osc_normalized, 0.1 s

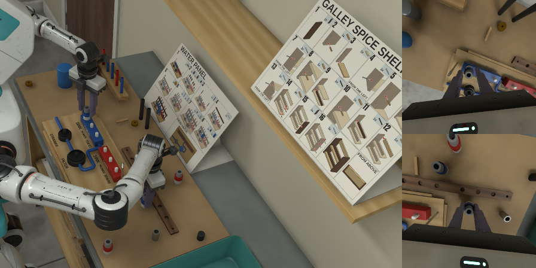R 478 -264 55, 0 0 -100, 1 -100 0, 28. L 434 163 102, 0 0 -100, 50 -86 0, 40. Base. Camera -77 -1211 1452, 44 57 -69, 87 -48 15

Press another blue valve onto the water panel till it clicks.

[-0.003, 0.027, 0.114, 0.000, 0.000, 0.000, 1.00, 0.001, 0.006, 0.118, 0.000, 0.000, 0.000, 0.38, 0.000, 0.000, 0.000]
